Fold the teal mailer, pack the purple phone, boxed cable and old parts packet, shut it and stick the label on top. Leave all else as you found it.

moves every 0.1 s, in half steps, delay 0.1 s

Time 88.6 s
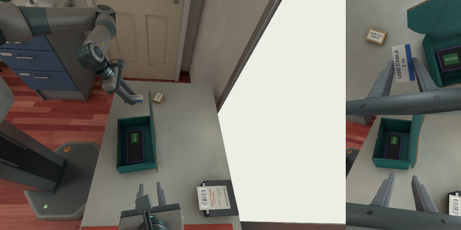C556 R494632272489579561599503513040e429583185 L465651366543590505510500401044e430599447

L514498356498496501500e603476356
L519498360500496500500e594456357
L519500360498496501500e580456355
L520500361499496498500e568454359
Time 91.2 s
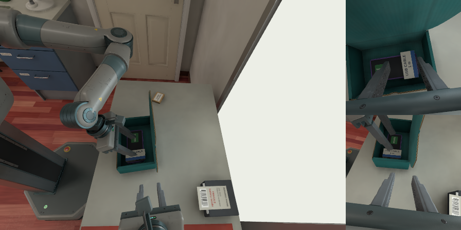C556 R494632272489578561599503513040e429583185 L473652318540592505512501401070e454589402

L509496645504522519505
L507500643504522519500
L506498641501522519506e436480640
L507498643501522519500
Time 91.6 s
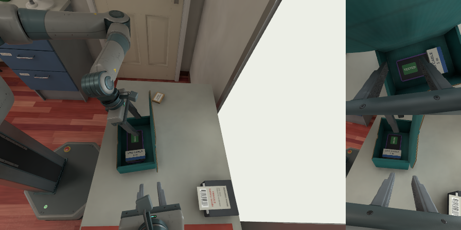C556 R494632272489578561599503513040e429583185 L475651341530595503499503400081e446587427

L507498646501522519505
L510500646502524520500
L513500644502524520506
L522506640502524520500
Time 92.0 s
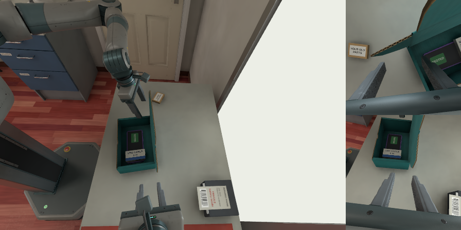C556 R494632272489578561599503513040e429583185 L477651365519598500485503401092e433584447

L534512636502524520506
L554524622503524518500e471496531
L570538607503524518500
L570564583502520513500
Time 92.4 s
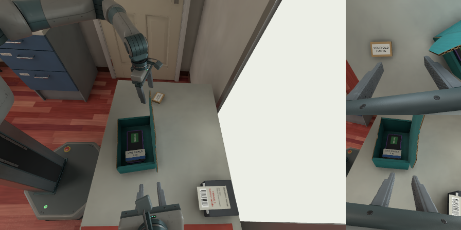C556 R494632272490578561599503513040e429583185 L486655390506600499470501405098e426584455

L558584559503514510500
L535570534502508506500
L517540513501504502503
L504510502502502499500
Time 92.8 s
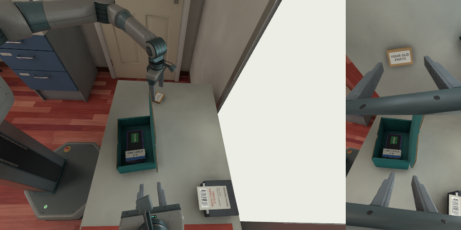C556 R494632272489578561599503513040e429583185 L494667397500600499464499407101e428588452

hold
L497498500
hold
hold
